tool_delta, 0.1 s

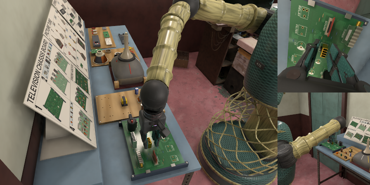R 53 598 420, 0 100 0, -97 0 -26, 30. Camera 658, 1 65 76, 100 -2 0

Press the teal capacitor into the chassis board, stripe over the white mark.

R486496473500500500500
